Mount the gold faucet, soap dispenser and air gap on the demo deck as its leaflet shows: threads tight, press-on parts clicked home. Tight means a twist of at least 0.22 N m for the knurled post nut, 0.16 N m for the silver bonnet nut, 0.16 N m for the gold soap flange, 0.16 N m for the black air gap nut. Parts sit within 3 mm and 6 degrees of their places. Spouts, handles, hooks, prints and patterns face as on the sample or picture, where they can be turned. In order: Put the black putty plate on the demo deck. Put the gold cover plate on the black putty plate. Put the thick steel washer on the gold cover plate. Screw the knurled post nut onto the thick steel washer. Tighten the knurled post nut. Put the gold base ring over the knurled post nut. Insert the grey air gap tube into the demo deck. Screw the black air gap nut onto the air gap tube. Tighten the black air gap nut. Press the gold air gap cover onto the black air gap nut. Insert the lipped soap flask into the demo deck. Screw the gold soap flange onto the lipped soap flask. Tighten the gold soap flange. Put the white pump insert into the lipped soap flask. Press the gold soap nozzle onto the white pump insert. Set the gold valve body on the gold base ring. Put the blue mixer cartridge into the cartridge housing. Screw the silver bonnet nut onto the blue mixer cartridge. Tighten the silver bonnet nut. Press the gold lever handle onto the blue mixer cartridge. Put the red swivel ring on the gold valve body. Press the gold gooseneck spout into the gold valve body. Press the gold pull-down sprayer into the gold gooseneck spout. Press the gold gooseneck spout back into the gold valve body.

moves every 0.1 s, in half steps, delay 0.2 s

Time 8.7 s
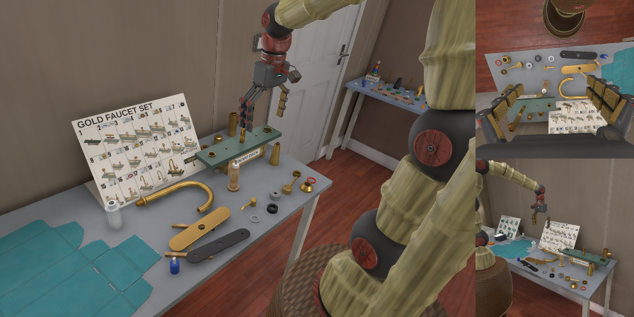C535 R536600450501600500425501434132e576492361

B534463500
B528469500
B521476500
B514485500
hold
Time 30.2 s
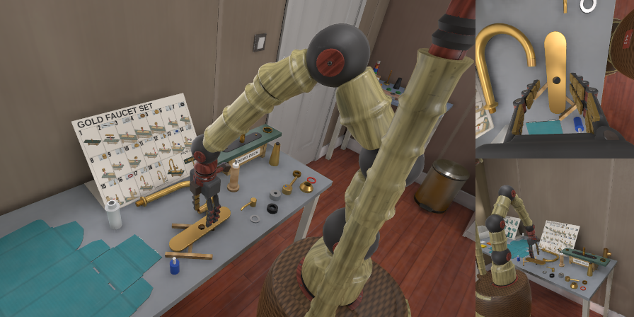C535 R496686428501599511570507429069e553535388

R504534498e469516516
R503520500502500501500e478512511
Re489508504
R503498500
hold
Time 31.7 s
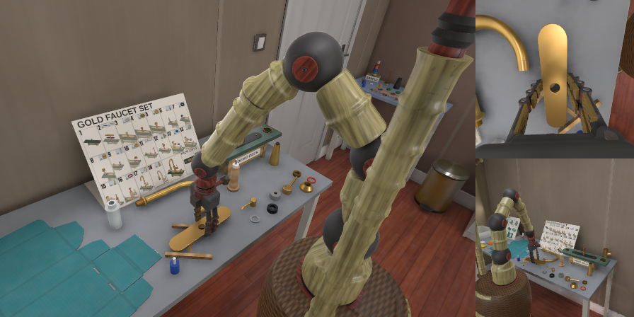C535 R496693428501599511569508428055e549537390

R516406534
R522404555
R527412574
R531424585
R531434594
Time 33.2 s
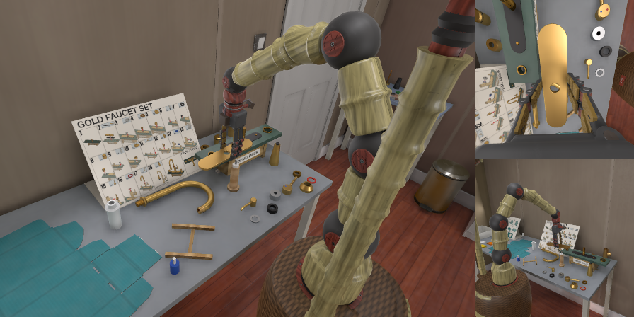C535 R515650487501600509569506428055e565531405

R533482611
R531480609499500502500
R528480607500500500500
R528488604497500500500
R529498597497500500500
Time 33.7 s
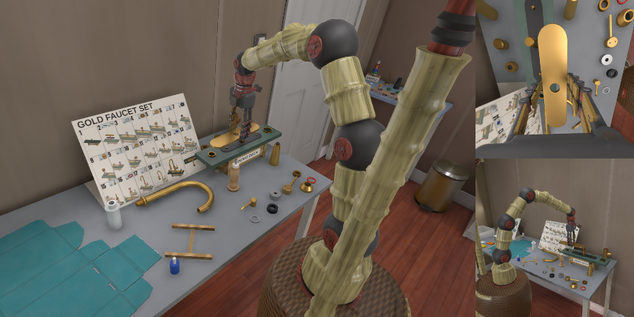C535 R524646519500600505569504428055e563539424

R527510580496500499500
R524514559496502499500
R515514536497502500500
R509506518
R503502505
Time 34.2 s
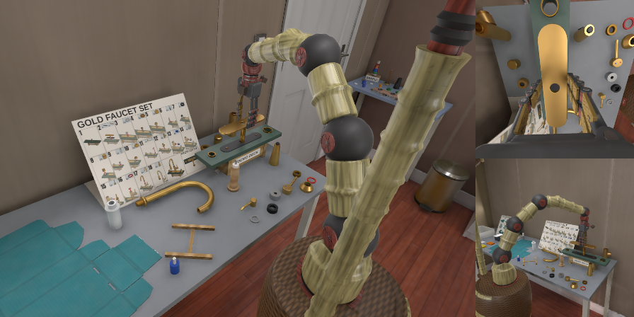C535 R531649538501600500569500427055e563550440

R501498498500500500500
hold
hold
hold
hold
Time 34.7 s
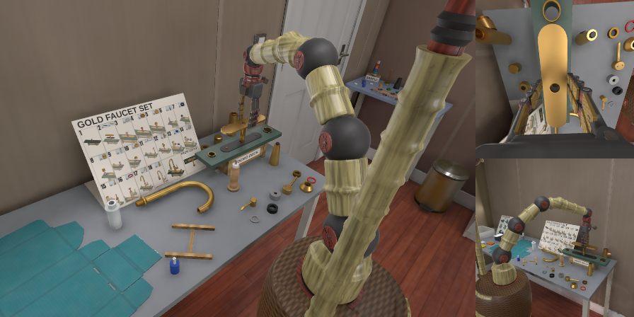C535 R531650539500600500569500427055e563551442

R500494497
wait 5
R498494493
hold
hold
hold
hold
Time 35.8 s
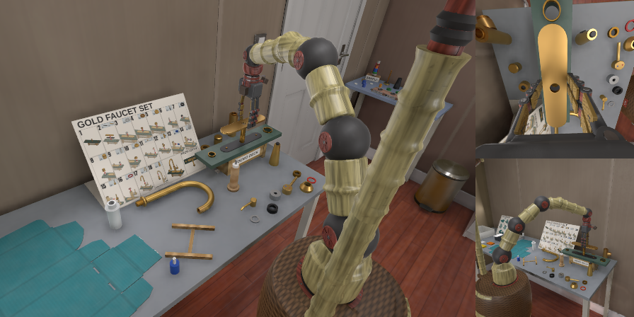C535 R531649538501600500569500427055e563551441

R501504496
R499512494498500499500
R499518494
R500520497
R501530498
R501542496
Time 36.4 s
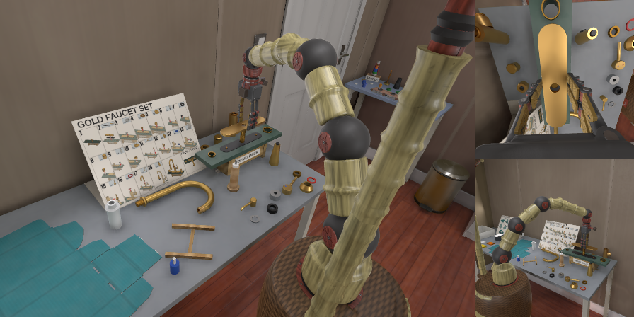C535 R531653538501600499569499427055e563552442

R499556494
R499554494
R499550494
R499540494
R499526494
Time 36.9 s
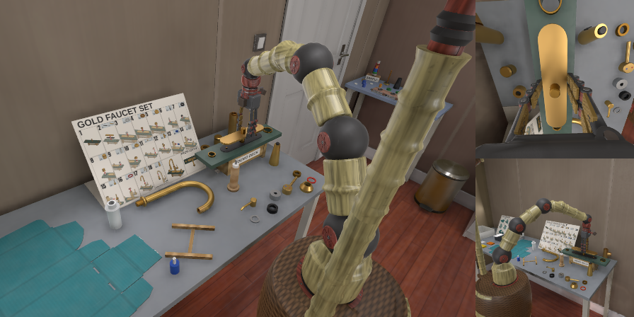C535 R531666538501600500569499427055e562556445

R499516494
hold
R499500494
R499498494500500500500
hold
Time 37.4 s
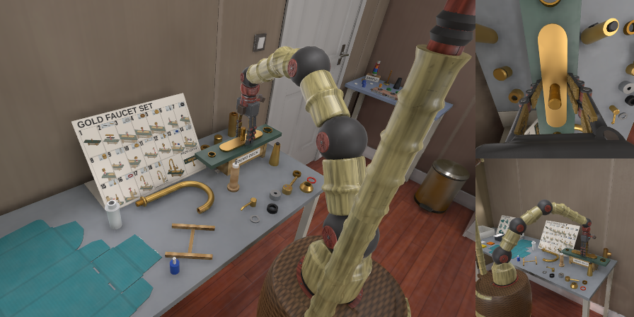C535 R531671538501600500569499428055e561558446

hold
R500496497
hold
hold
hold
R500496497500500500514
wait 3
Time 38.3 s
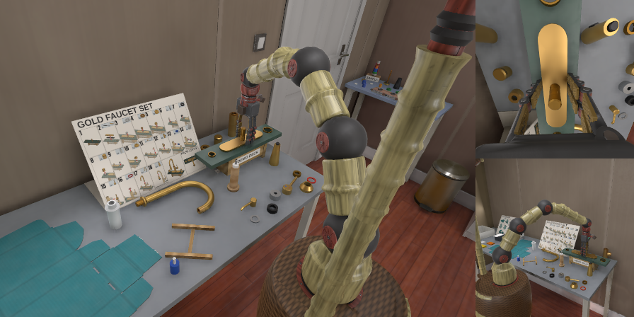C535 R531671538501600499569499428055e561558447

hold
hold
hold
hold
R499484494
R499470494500500500483
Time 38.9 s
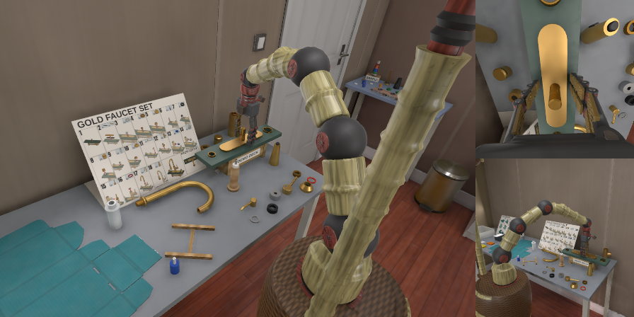C535 R531671538501600499569499428069e561558447

R499440494
R499416494
R500398490500496500500
R502402478500492500500
R504424467500488500500
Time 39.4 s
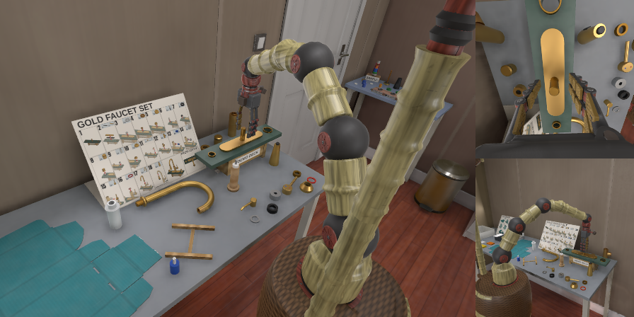C535 R531653537501600500570499429053e563552442

R507452454500486500500
R513490438500480500500
R518520422500474500500
R523542407500470500500
R528546401500470500500
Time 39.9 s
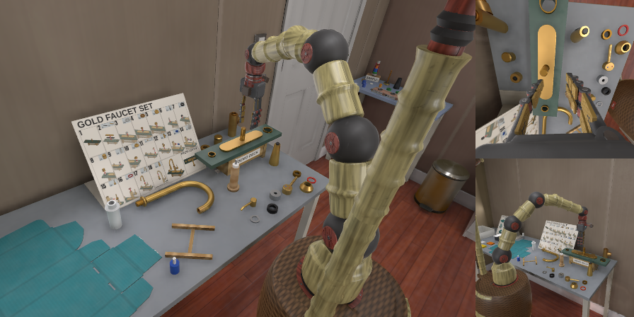C535 R533647525501600500580500440052e566542430

R532544396500470500500
R534538393500470500500
R533536392498470499500
R530538392498468499500
R524544393498468499500
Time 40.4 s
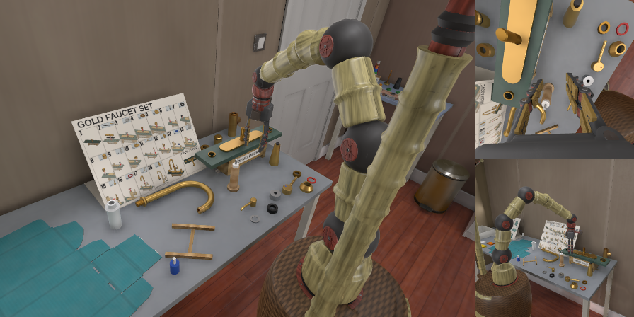C535 R541659499500600501593500463052e571534413

R519548396498468499500
R513552397497468500500
R509554396497468500500
R506554396500470500500
R503554399500470500500
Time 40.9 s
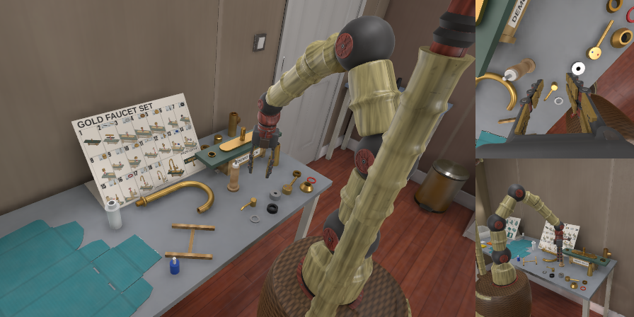C535 R544674469501600500600499494052e574531401

R501554402498470499500
R499556411497472500500
R496552429499476502500
R498546446500480500500
R498532467500486500500
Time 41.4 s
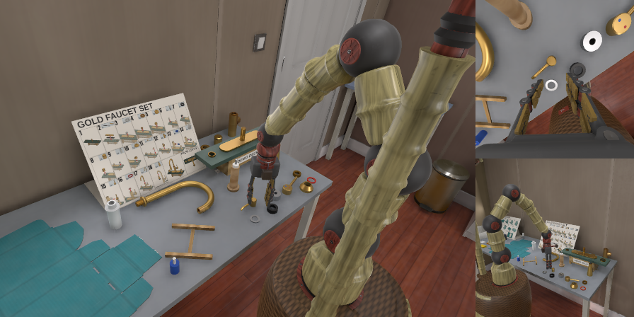C535 R544687449501600501599499517052e573532395

R500520482
R501508493499498502500
hold
hold
hold
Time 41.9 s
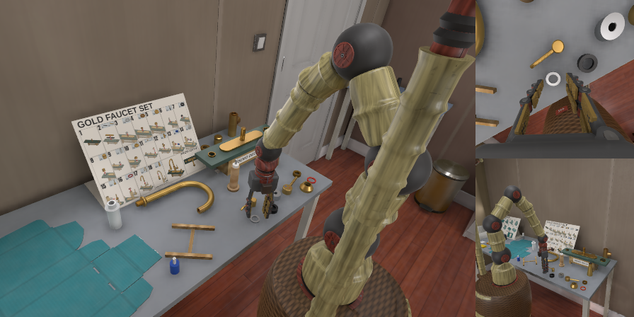C535 R543692444501600500597499523052e571533396

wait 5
R502500501
R503500503
hold
hold
hold
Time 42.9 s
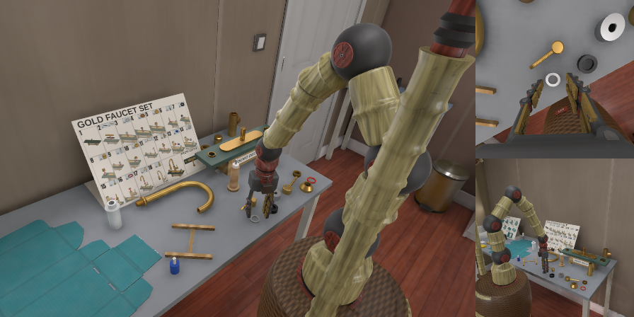C535 R543692444501600500597499523052e571534397

R498504499
R497512500
R496520499
R497522500500500500479
R498518499
R501512498
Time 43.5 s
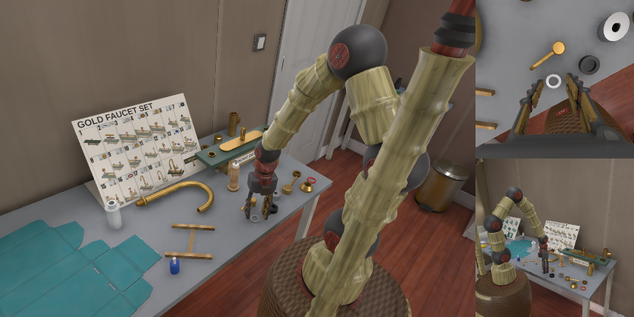C535 R542696445501600500597499523052e568535400

R501504498
hold
R503504500500500500479
hold
hold
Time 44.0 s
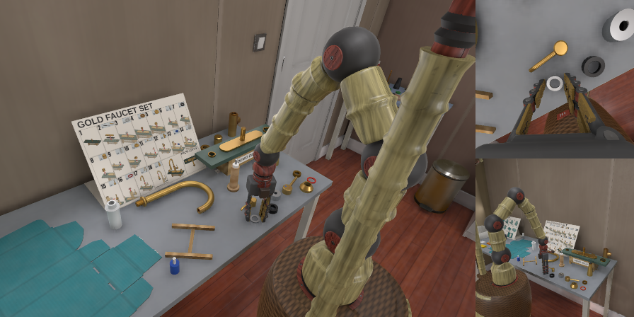C535 R542698444500600500597500523037e568536401

hold
hold
hold
hold
hold
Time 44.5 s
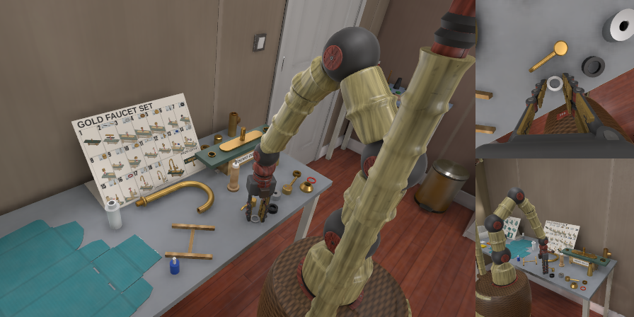C535 R542698445500600500597500524036e568536401

R503490500
R502476501
R502450510
R504430524500504500500
R503422552500508500500
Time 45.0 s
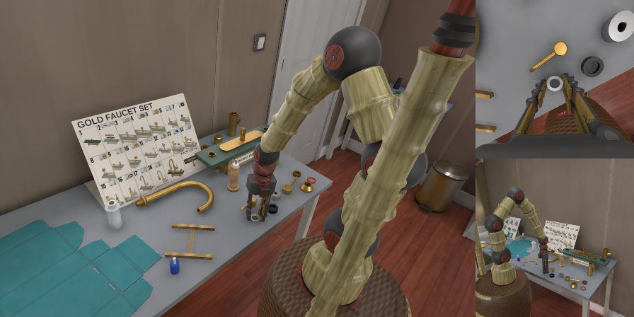C535 R542695445500600500597500524035e570534398

R503428578498512499500
R499438598498514499500
R497442604500514500500
R495442600503514500500
R492438597503514500500
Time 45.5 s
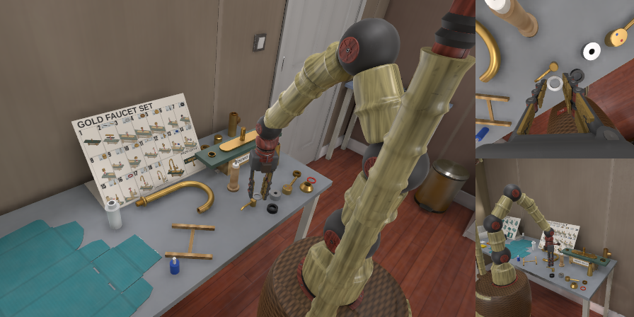C535 R542677465501600499599500514035e573531400

R489440598503514500500
R485442599502512501500
R481448601502514501500
R478450601502514501500
R477452600500514500500
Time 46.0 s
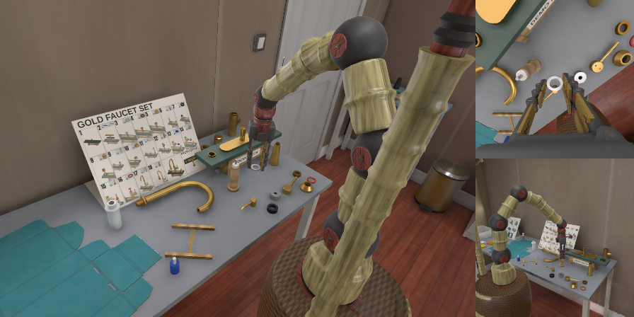C535 R539662491500600500600500501035e571533410

R475450599502512501500
R476444597503512500500
R476442595503512500500
R475450593502514501500
R476468592502512501500
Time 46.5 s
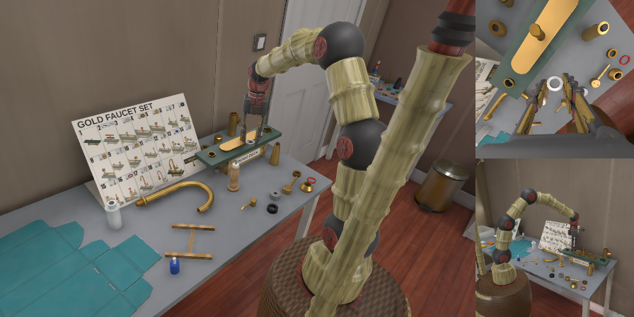C535 R534651514501600500600499491035e567539425

R480494577502510501500
R487512559502508501500
R492518535503506500500
R497512519
R498504506
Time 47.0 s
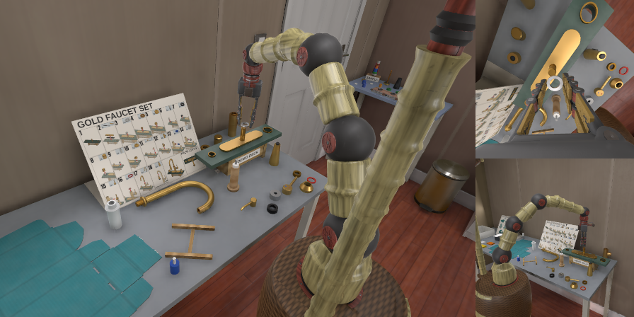C535 R530648535500600500598500481035e563549439

R500500500500500500500
hold
hold
hold
hold
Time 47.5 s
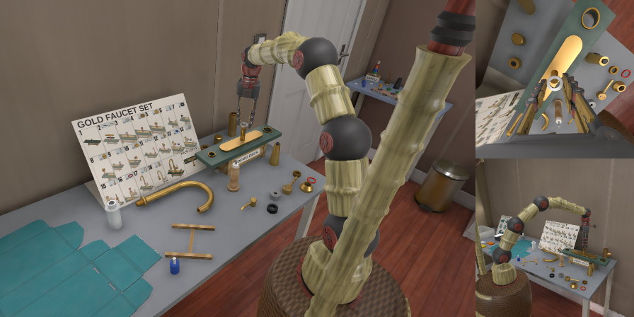C535 R529650537501600500598499481035e563551440

hold
hold
R498494496
hold
R499494494
R499496494
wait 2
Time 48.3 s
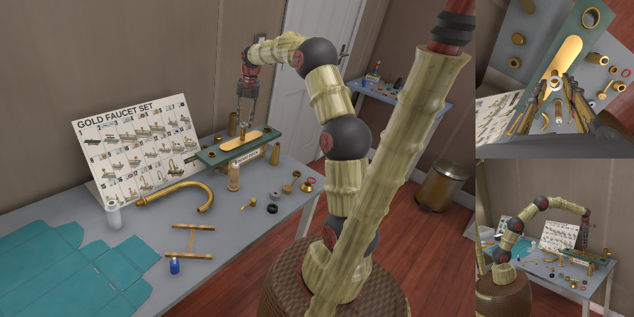C535 R529650536501600500598500481035e562550440

R500504500
R500512500503502500500
R500516500
R500516497503500500500
R500524497
R501538496
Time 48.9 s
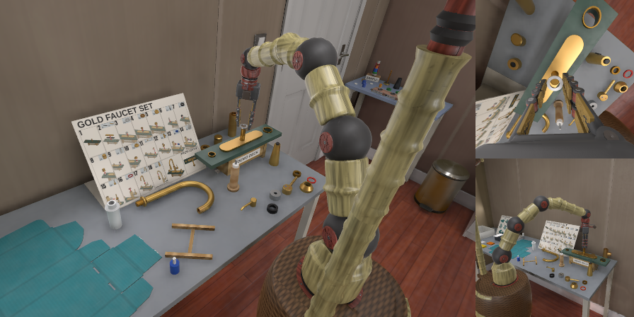C535 R529652537501600501598500480035e562551440

R500548497
R500550497
R500544497
R501536496
R500520497
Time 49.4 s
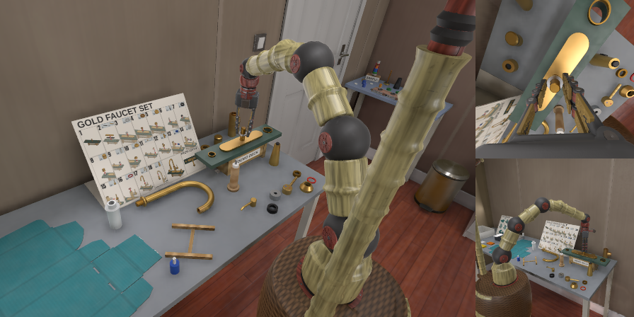C535 R529665537501600501598499481035e561555443

R500510497
R500502497
hold
R501500496501500498500
hold
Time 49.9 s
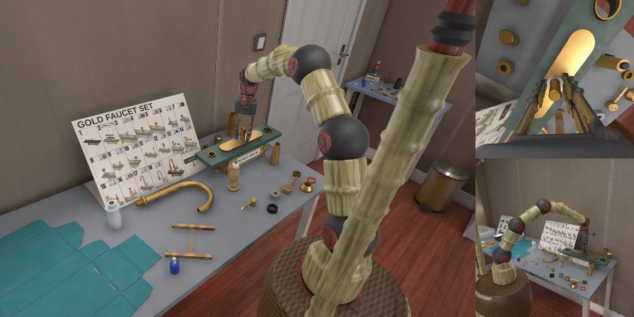C535 R529668537501600502598500481035e561556444

hold
hold
hold
R500500497500500500515
hold
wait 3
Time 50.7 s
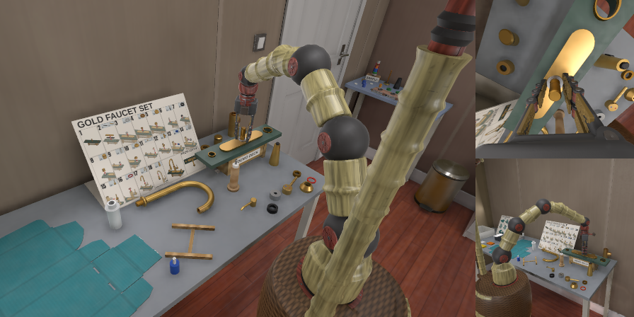C535 R529668537501600502598499481036e561556444

hold
hold
hold
hold
hold
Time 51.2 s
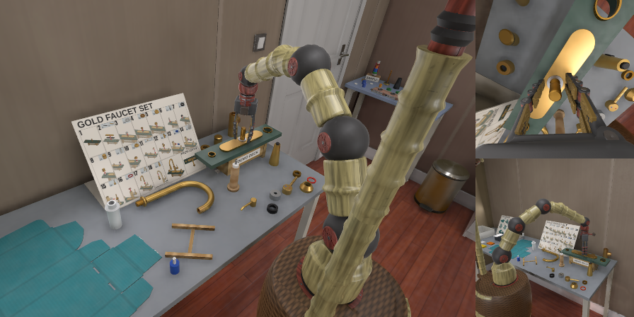C535 R529669537501600502598499481050e561556444

R501486496
R501470496
R501440496
R504418493
R512404489
R520410485
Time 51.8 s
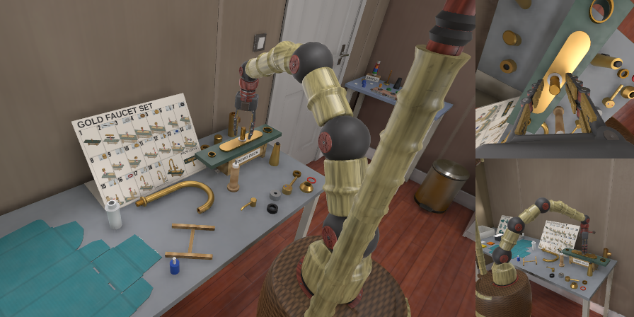C535 R529657536501600502598499480050e562552441

R534434481499502502500
R546464476499504502500
R565502471499506502500
R577528470500506500500
R588550469498508499500
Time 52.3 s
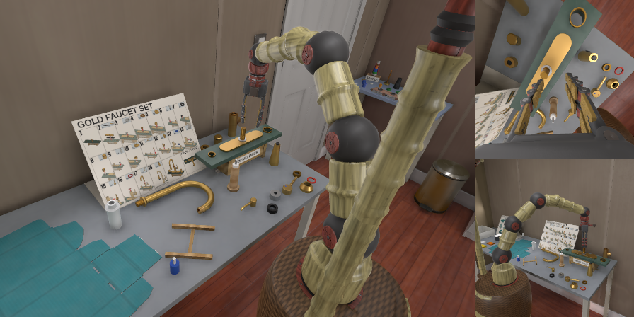C535 R539646532500600502598500478050e568544433

R590558473498510499500
R590564476498510499500
R590564476500510497500
R589566475500510497500
R587564476501510498500
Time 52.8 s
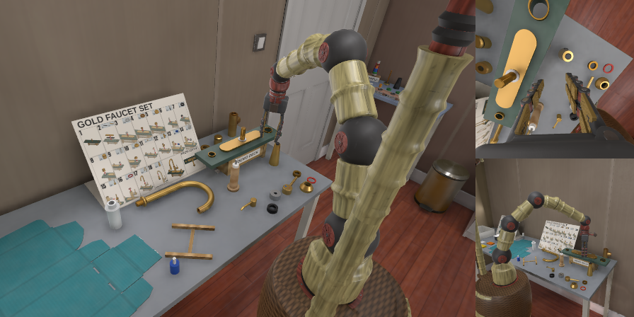C535 R564664524501600501595500470050e577543432

R587566476500512500500
R588568479500512500500
R585566482498512499500
R578562487500512497500
R565552491501510498500
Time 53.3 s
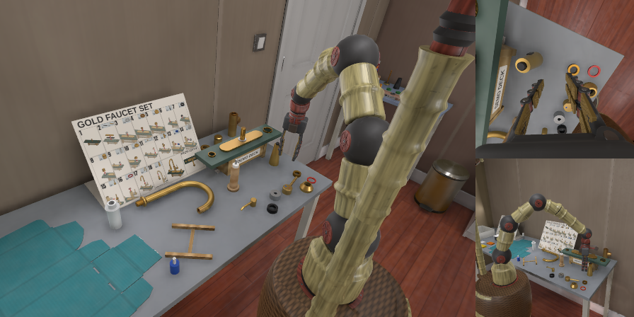C535 R584680519500600500592500461050e586547435

R552540491501508498500
R535526492
R519514495501504498500
R508506496
hold
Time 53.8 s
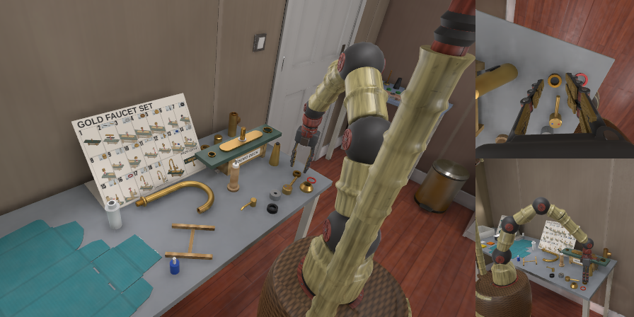C535 R596690518500600500590500456050e591551438

hold
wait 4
R497502495
R492510491
R491520490
R492524494500498500479
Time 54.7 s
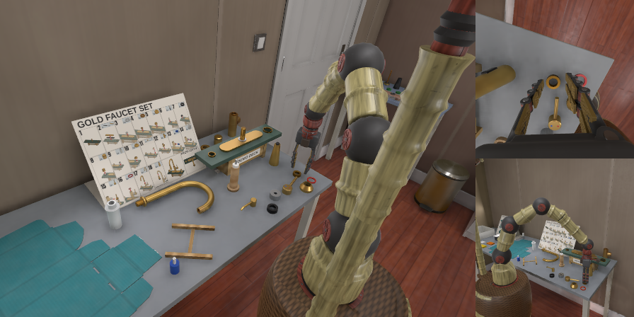C535 R596691517501600500589499455050e591551439

R495522496
R498514499500500500500
hold
hold
R501496496500500500483
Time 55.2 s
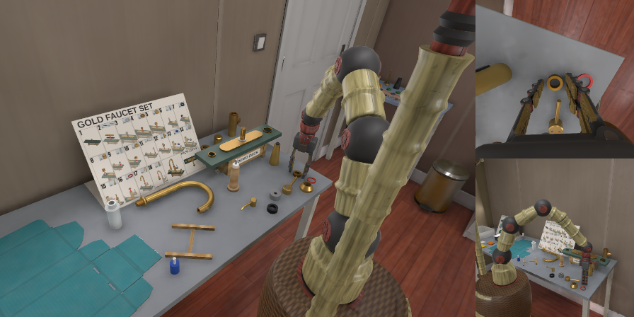C535 R594697517501600500590499456042e591554441

hold
hold
hold
hold
hold
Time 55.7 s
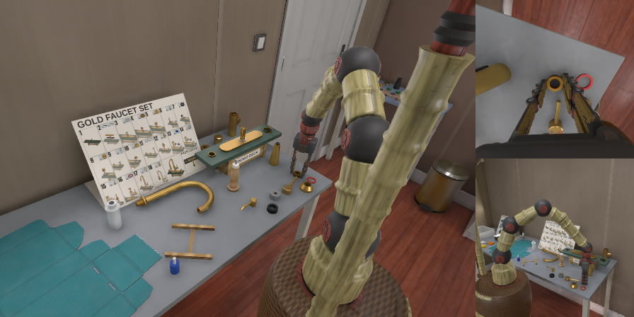C535 R594697516501600500590499456035e591554441

hold
hold
R500484497
R498470499
R485446503500496500500
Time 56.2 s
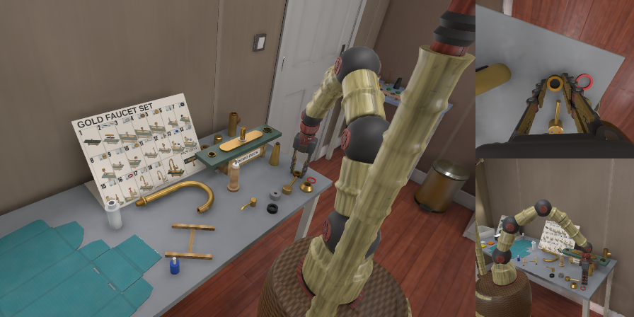C535 R594696516501600500590499456034e591553441

R466430506500492500500
R439420511500486500500
R418424515500482500500
R409422518500478500500
R409422516499478502500
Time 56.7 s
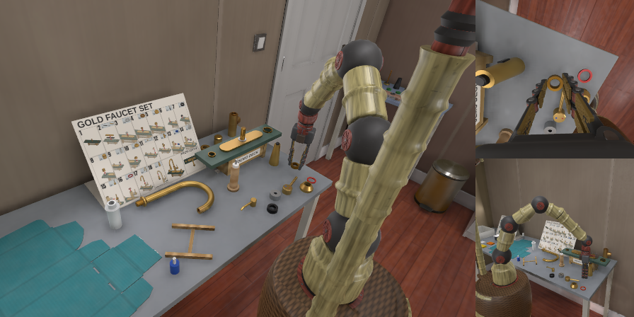C535 R586682518501600500592499462034e585547435

R411420517499480502500
R412424518499480502500
R410428524500478503500
R407430527500478503500
R407428527502480501500
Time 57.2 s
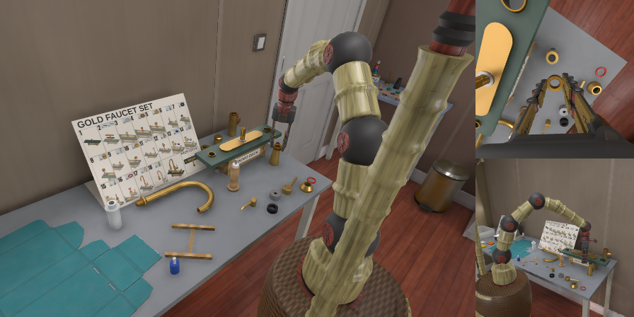C535 R560662525501600500598499482034e576544433

R411426525502480501500
R416436523499482502500
R422452521499484502500
R431484521500486500500
R443508518502488501500
